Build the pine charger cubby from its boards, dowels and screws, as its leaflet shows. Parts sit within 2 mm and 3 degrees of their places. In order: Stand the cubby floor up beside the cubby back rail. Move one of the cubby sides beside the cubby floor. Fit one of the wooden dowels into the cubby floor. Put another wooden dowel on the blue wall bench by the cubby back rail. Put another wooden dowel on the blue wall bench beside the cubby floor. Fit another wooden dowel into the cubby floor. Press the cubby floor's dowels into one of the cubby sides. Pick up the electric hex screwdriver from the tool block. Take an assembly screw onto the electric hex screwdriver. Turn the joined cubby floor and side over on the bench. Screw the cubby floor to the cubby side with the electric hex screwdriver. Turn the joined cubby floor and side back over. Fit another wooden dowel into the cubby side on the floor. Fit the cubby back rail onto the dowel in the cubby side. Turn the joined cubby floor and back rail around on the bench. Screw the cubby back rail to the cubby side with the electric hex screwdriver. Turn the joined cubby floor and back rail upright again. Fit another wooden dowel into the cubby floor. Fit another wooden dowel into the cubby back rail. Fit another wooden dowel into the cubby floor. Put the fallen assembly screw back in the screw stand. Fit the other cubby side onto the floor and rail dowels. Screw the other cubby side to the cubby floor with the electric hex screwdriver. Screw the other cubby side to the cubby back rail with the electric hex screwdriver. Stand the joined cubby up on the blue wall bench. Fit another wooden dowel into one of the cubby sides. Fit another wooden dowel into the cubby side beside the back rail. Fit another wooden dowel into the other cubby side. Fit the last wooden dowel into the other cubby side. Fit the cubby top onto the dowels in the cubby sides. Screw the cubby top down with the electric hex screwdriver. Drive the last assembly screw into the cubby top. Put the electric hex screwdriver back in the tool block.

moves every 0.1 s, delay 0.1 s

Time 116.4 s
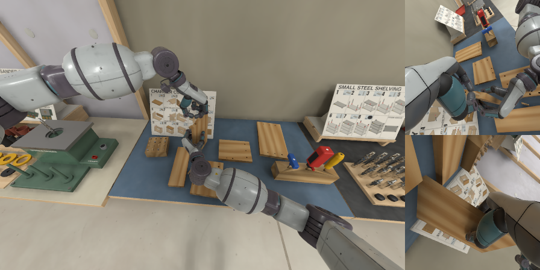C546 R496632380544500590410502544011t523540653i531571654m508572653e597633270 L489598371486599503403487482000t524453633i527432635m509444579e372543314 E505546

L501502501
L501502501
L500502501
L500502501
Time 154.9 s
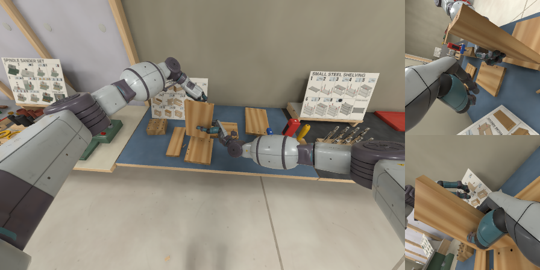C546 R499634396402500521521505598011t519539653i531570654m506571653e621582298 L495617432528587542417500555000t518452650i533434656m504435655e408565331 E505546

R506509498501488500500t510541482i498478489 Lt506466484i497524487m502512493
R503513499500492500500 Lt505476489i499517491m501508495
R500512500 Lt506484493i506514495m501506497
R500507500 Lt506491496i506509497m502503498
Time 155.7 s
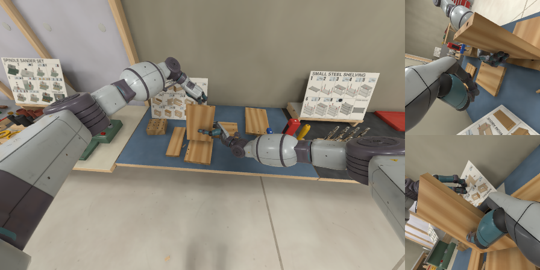C546 R500639395400500509509504600011t520539653i530571654m506571653e619580300 L495617432527587542417500555000t518444648i533439654m504435655e408564330 E505546

R498499510501490501500 Li500498501
R497498516501485501500 Lt502488496i499510496m501505497
R497498519501483501500 Lt505472488i498518491m502510494
R497499514501487501500 Lt506466483i498522487m502512492
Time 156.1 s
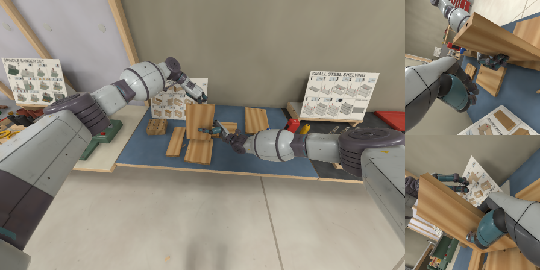C546 R500639398400498497497503600011t520539653i530571654m506571653e612575306 L495617432527587542417500555000t518450650i532437655m504435655e407564331 E505546

R498498507500493500500 Lt505475488i497511493m501508495
Rt510541482i499477490 Lt504485493i498502497m501506497
Lt503494497i501499500m501505498
R501499499 Lt500504501i499494503m501502499
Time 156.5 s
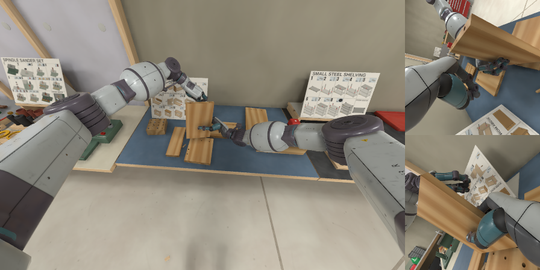C546 R499638401401497485485503599011t521539653i530571654m506571653e605572312 L495617432527587542417500555000t519438646i534447650m504436654e408564330 E505546

L500500500t499511504i500491505m501500501
R500500500500501500500 Lt499513504i501491504m501499501
R502499496501506499500t510541482i498476489m501487494
R505498491501512497500e527506482 Lt499512503i502492503
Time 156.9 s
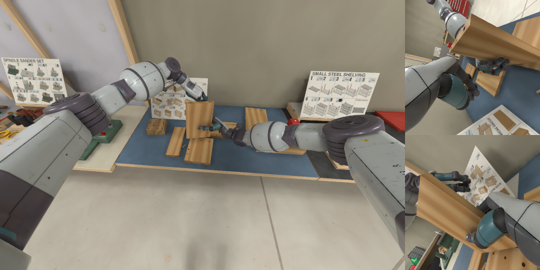C546 R499638401401498486485503599011t521539653i531571654m506571653e605572312 L495617432527587542417500555000t518440647i533442653m504435655e408564330 E505546

R507497487501515497500i495474488e534512475 Lt498511503
R507497487501516497500t507541482i489474486e533519471 Li502493502
R506499487501516496500 Lt501497499i499504499m500502499
R505498489500514496500t510541482i497476489 Lt504480493i498515494m501508497
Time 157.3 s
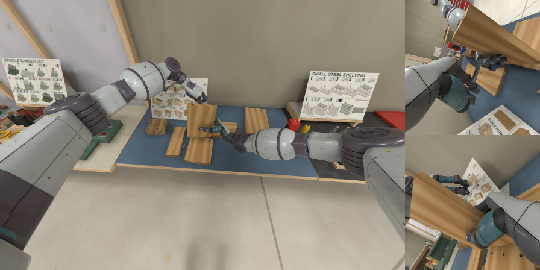C546 R501638398400502504504501600011t522539653i532571654m507571653e616577303 L495617432527587542417500555000t517451649i535434656m505435655e408565331 E505546

R503498493500509498500i499478490m500489495 Lt506467485i497523488m502512493
R501499497 Lt505470486i497520489m502512494
Lt504479490i498514492m501509495
Ri504479492 Lt507486494i506509496m501508496
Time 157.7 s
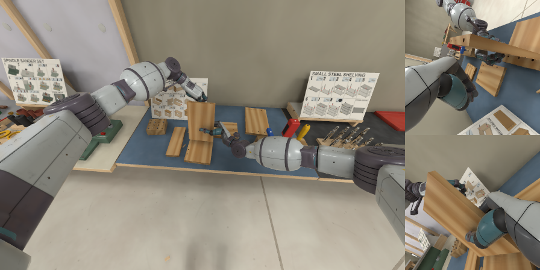C546 R503638396402506518518501598011t524540653i525572654m507569652e623584295 L495617432527587542417500555000t514442647i526441652m504435655e408564331 E505546

R500500499501499500500 Lt506493497i507504499m501505498
R500500499506499500500t503539483i504477491 Lt504500499i507500501m502503499
R500500499512499500500i501473488m500491495 Lt501508502i501493504m501500501
R500501499514498500500t500538483 Lt500510503i500491504m500499501
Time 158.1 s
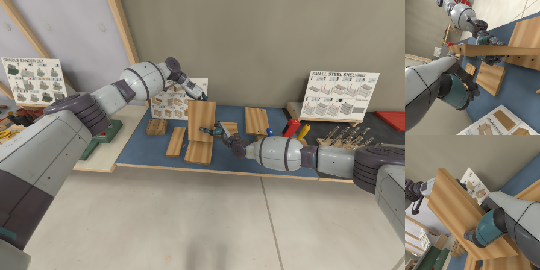C546 R503638395402506517517498598010t528541653i529574655m507568653e623584295 L495617432527587542417500555000t517442647i534442653m504435655e408564330 E505546

R501501499514498500500
R500501499514498500500t500538483i505476490m500492496 Li499499501
R500502498512498500500 Lt502488496i498510496m501505497
R500501499508498501500t499538483i504475490 Lt504473489i497519491m502510494
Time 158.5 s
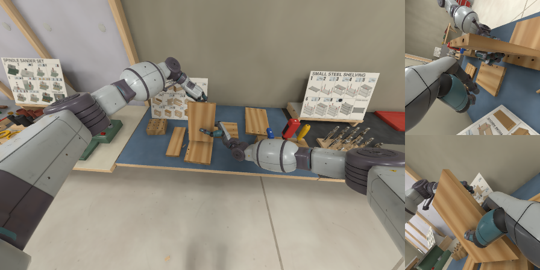C546 R503639395401503515514478597009t528541653i525574654m507568652e619587296 L495617432527587542417500555000t517451650i534435656m504434656e408564330 E505546

Rt499537483i502474489 Lt506466485i497522488m502513493
Lt504478490i495512493m502509495
Lt502489495i498503498m502507496
R500499499500501499500t499537483i505475490 Lt502497498i500501500m502505498
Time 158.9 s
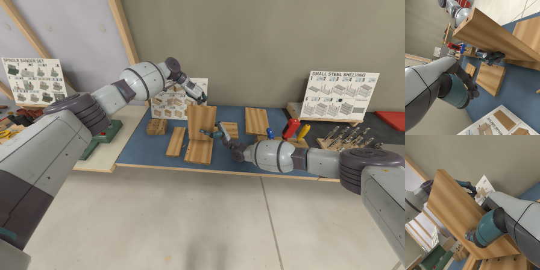C546 R503639394401502514513472595010t525541653i524574654m507569653e617588297 L495617432527587542417500555000t518437646i531445651m503436654e408564330 E505546

R501497498499505498500 Lt499504501i499495503m501503499
R501496496498509498500 Lt498511503i499492504m501501500
R501497496498507498500i500474488m500487493 Lt498513503i501492503m501500500
hold
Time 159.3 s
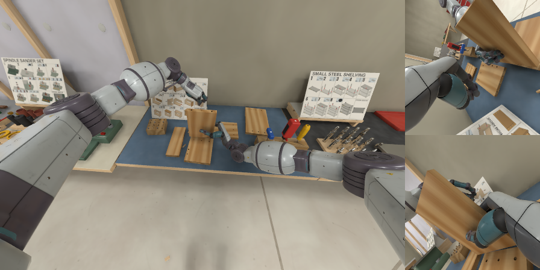C546 R503639394402504520518472594011t522541653i530573655m507573654e620590294 L495617432527587542417500555000t519439646i533443653m504435655e408564330 E505546

Lt498511503i502492502
Ri505477491 Lt498511503
Li503491503
hold
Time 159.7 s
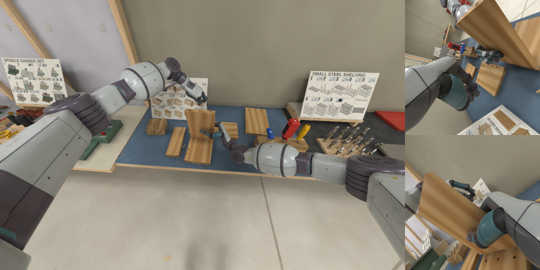C546 R503639394403505522520473594011t520541653i525573654m506572653e621591292 L495617432527587542417500555000t518441646i532443652m505435655e408564330 E505546

R500498500i501476490
R500498500 Lt499497499i500503500m500502499
Lt502480493i498514495m501507497
Lt506467486i496523489m501512494
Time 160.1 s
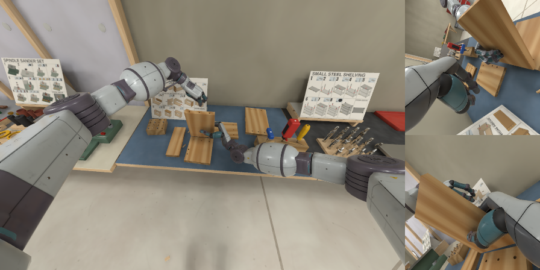C546 R503638394403505522520473594011t520541652i527573654m507573653e621591293 L495617432527587542417500555000t516451649i535434656m505435655e408564331 E505546

Lt505472487m501511494
Lt504483492i500509495m502509495
R499499496 Lt506490495i506505498m503507496
R498499490 Lt504497498i506500501m502505498
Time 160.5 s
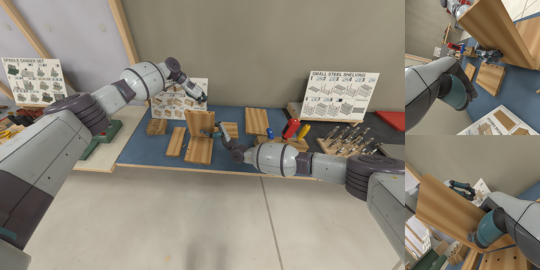C546 R503638394403505522520473594011t519541652i526573654m507573653e621591293 L495617432527587542417500555000t513442647i527444651m502435655e408564330 E505546

R497500485500501501500 Lt500504501i500493504m501503499
R497500484e504504494 Lt500510503i500489505m501500501
R498501487e503502496 Lt500509503m501500500
hold
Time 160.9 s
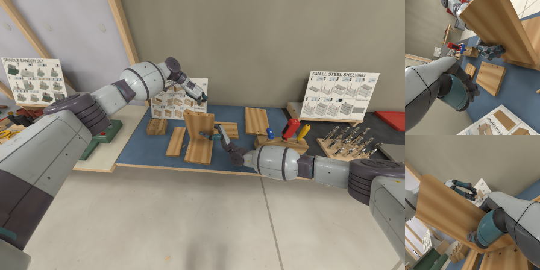C546 R502639389403505523521473594011t519541652i526573654m507573653e623592290 L495617432527587542417500555000t517444647i534440654m504435655e408565331 E505546

Lt501497500i499503499m500503499
Lt504480493i498513494m501508496
Lt506467485i497522488m501512493
R499501500 Lt506471486i497517490
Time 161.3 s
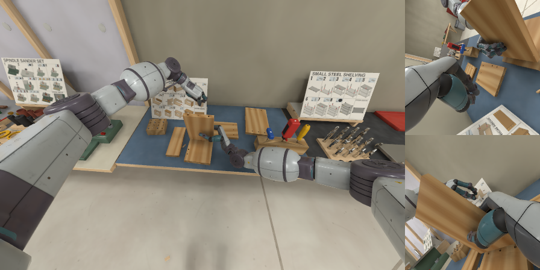C546 R502639387403505523521473594011t519541652i526573654m507573653e623592290 L495617432527587542417500555000t518447649i533441654m505436655e408565330 E505546

R498503499 Lt505480491i499509494m501508496
R498505500 Lt506488495i505506497m503506497
R500505502 Lt505496498i504501501m503504499
R501504504 Lt501504501i499492504m502502500
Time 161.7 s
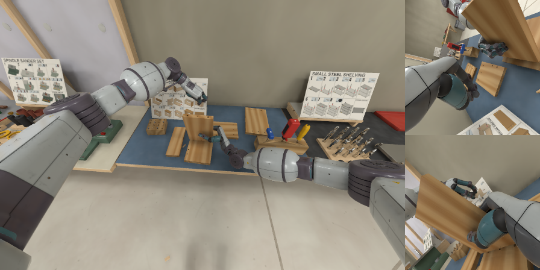C546 R501640387403505523521473594011t519541652i526573654m507573653e622593290 L495617432527587542417500555000t517440647i533447650m503435655e408565331 E505546

R502503505 Lt500510503i499490504m500500501
R501502506
R501502507 Lt500508502
R501503508500501500500t504537484i503475489 Li502493503
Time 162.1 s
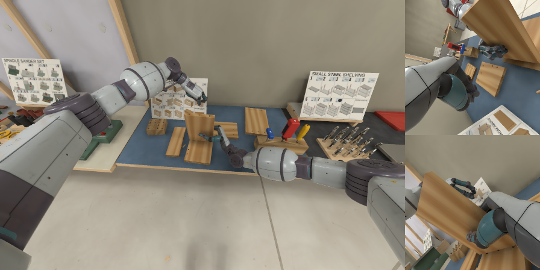C546 R502641389403504523521473594011t520541653i526573654m507572653e621593291 L495617432527587542417500555000t516444648i532443653m504435656e408565331 E505546

R501503508 Lm500500499
R501503507 Lt502495499i500501499m501503498
R501502508 Lt504479493i498513494m501507496
R501501506 Lt507467485i497522488m502512493
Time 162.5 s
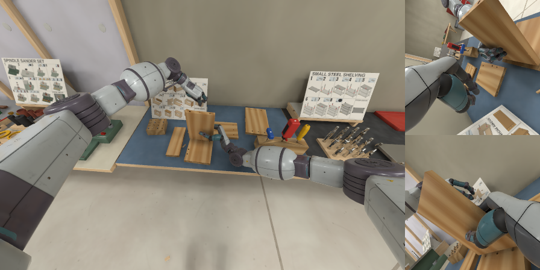C546 R502641392403504523522473594011t523540653i532572654m507572653e620594292 L495617432527587542417500555000t517450649i533437655m504435655e408565331 E505546

Lt506471487i497518491
Lt504482492i499511495m502508496
Lt506489495i505507497m502506497
Lt505496498i505503499m501504498
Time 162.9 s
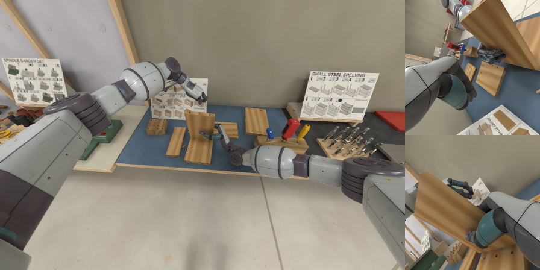C546 R503641394403504524522473594011t523540653i532572654m507572653e619593292 L495617432527587542417500555000t515442647i528441653m503435655e408565331 E505546

R500499501 Lt501504500i499493503m500502499
R500495501 Lt500510503i499490505m500500501
R500492500 Li500492504
R500490500
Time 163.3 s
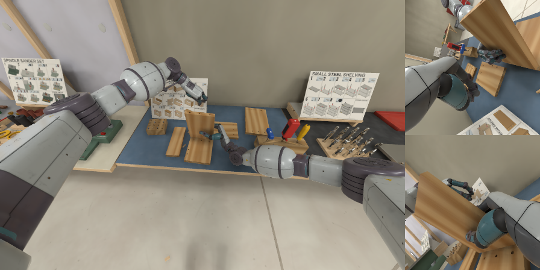C546 R503641394403504524522473594011t522540653i532572654m507572653e620593292 L495617432527587542417500555000t517443647i533440654m504435655e408565331 E505546

R499492499 Lt501497499i499504498m501502498
Lt504480492i498514493m501508495
R500498500 Lt506467485i498521489m502512493
Lt506470486i498518490
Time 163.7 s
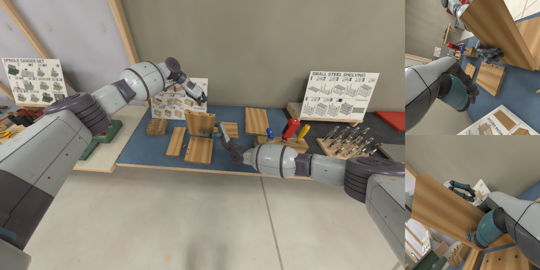C546 R502638393403504524522473594012t521540653i532571654m507573653e621592292 L495617432527587542417500555000t518447649i533440654m505436654e408565331 E505546

Lt505481491i499512494m501508496
R499500496500499499500 Lt507488495i506509496m501506497
R498501489499499498500t504538483e505496498 Lt505495498i505504499m501504499
R497502484499499497500e507496496 Lt501505501i499494503m501501500
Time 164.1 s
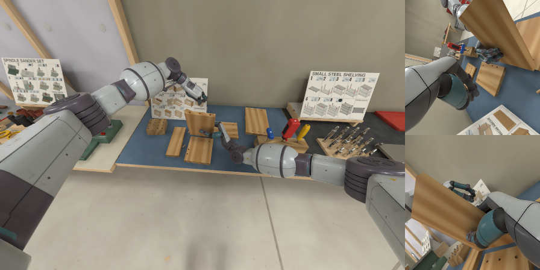C546 R503638393403505523521473594012t521540653i532571654m507573653e621592292 L495617432527587542417500555000t518440647i534445651m503436654e408564330 E505546

R497503483499499496500 Lt500511503i499490504m501499501
R498503487 Lt500510503
hold
hold
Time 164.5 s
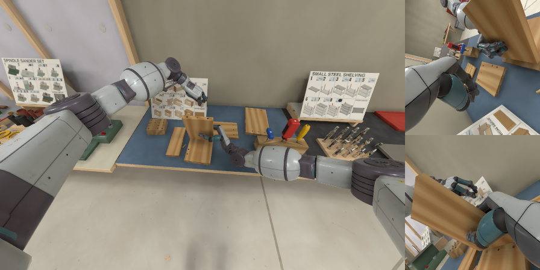C546 R501640387403509522519473594012t521540653i532571654m507573653e624591290 L495617432527587542417500555000t518447649i533437655m504435655e408565331 E505546

Rt505538483 Lt502488496i499509497m500505498
R500500500 Lt504473489i498519491m501510494
Lt506466484i497524488m502513493
Lt504478490i495513493m502509495
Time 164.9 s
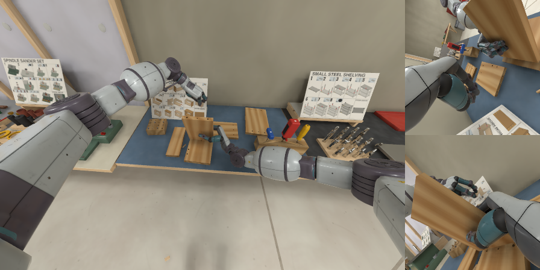C546 R501640387403509522519473594012t521540653i532571654m507573653e624591290 L495617432527587542417500555000t519443648i535441653m504437654e408565330 E505546

R500500500 Lt502490495i497504498m501506497
Lt501497498i500502499m501504497
Lt499504501i498496502m501502499
Lt498511503i499493503m501500500
